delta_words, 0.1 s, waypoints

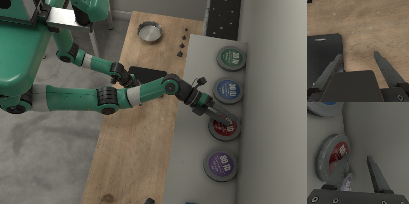R 287 1187 550, 85 30 -42, 27 -95 -13, 46. L -35 1690 918, 47 88 -9, -18 0 -98, 80. Base. Camera 2674, 1 89 46, 100 -2 0

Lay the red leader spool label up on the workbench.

R left 7 down 7 away 2 tipaway 0 B499500500
